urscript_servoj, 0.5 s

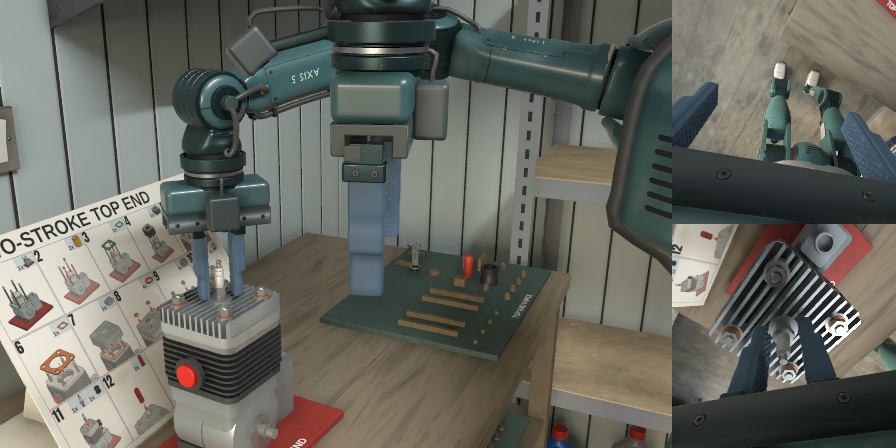R joints 102 12 -110 65 -72 80 108, 559 -63 219, 0 0 -100, -86 -52 0, 26. L joints 137 47 -115 119 122 -86 64, 357 179 359, 0 0 -100, 0 -100 0, 110. Torso joints 485. Base. Camera 307 642 516, 16 -94 -29, -99 -17 0
servoj([1.7742, 0.2079, -1.9156, 1.1333, -1.2591, 1.3913, 1.8879]) # right
rq_move(195) # right
servoj([2.3863, 0.8122, -2.0035, 2.0779, 2.1325, -1.4950, 1.1236]) # left
rq_move(0) # left
set_torso([0.485])
set_base([0.000, 0.000, 0.0000])

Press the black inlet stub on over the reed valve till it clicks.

servoj([1.8746, 0.2423, -1.8743, 1.1481, -1.2055, 1.4926, 1.8707]) # right
servoj([2.3853, 0.8112, -2.0040, 2.0794, 2.1314, -1.4931, 1.1254]) # left
